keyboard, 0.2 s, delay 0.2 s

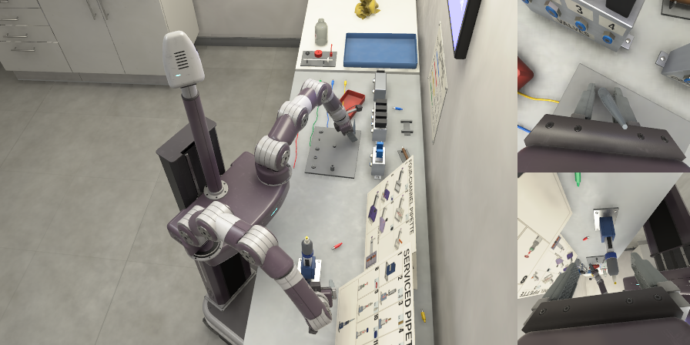R 34 1481 742, 0 66 75, -100 1 0, 94. L 267 1669 1579, 42 91 3, 8 0 -100, 33. Base. Camera 1707, -8 76 64, 99 10 0

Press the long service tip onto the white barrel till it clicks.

-
